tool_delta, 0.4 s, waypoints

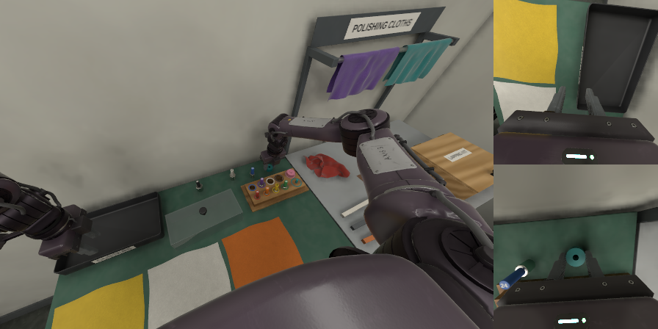R 117 661 562, -5 99 13, 92 0 38, 37. L -438 511 148, 0 100 0, -39 0 92, 39. Base. Camera 683, 0 75 66, 100 0 0

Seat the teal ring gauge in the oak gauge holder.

R502500500500500500464 L500500500 B500500500
